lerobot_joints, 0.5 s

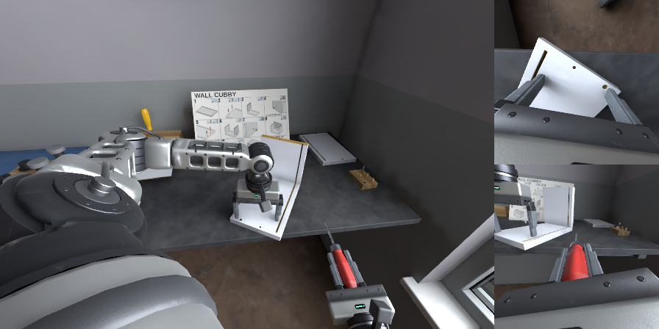R joints 21 17 -68 88 79 17 110, 433 111 840, 65 76 3, 72 -63 30, 27. L joints 42 69 -58 109 71 -82 81, 381 343 830, 1 1 -100, -70 72 0, 109. Torso joints 410. Base. Head 49 36. Camera 96 64 1300, 54 61 -58, 75 -66 0
{"right_j1.pos": 21.0, "right_j2.pos": 17.1, "right_j3.pos": -68.2, "right_j4.pos": 88.1, "right_j5.pos": 79.0, "right_j6.pos": 16.8, "right_j7.pos": 110.4, "right_grip.pos": 24, "left_j1.pos": 42.3, "left_j2.pos": 69.3, "left_j3.pos": -57.8, "left_j4.pos": 108.9, "left_j5.pos": 70.6, "left_j6.pos": -82.4, "left_j7.pos": 80.5, "left_grip.pos": 99, "t1.pos": 409.8, "forward.pos": 0.0, "left.pos": 0.0, "turn_left.pos": 0.0, "pan.pos": 48.6, "tilt.pos": 35.5}

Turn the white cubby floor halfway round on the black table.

{"right_j1.pos": 21.0, "right_j2.pos": 16.9, "right_j3.pos": -68.0, "right_j4.pos": 88.0, "right_j5.pos": 79.3, "right_j6.pos": 16.4, "right_j7.pos": 110.1, "right_grip.pos": 15, "left_j1.pos": 42.0, "left_j2.pos": 60.4, "left_j3.pos": -56.8, "left_j4.pos": 105.3, "left_j5.pos": 66.5, "left_j6.pos": -85.7, "left_j7.pos": 110.9, "left_grip.pos": 100, "t1.pos": 408.7, "forward.pos": -0.2, "left.pos": 0.0, "turn_left.pos": 0.0, "pan.pos": 48.6, "tilt.pos": 35.5}
